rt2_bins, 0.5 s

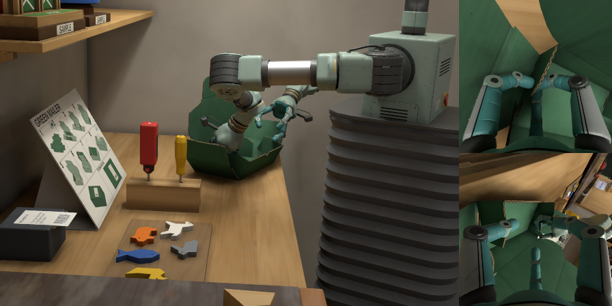R 469 -134 979, 1 85 -53, 14 52 84, 65, tips 0 -39 144, 36 21 145, -36 21 144. L 572 73 898, 53 -3 -85, 70 -55 46, 1, tips 0 9 130, 9 -5 132, -6 0 130. Base. Camera -312 1636 1438, 45 -85 -27, -88 -48 5

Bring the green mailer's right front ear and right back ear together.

0 167 123 115 120 204 55 128 128 126 128 128 128 128 128 128 128 128 128 128 128 128 128 238 128 128 128 128 128 127 128 128 128 128 128 128
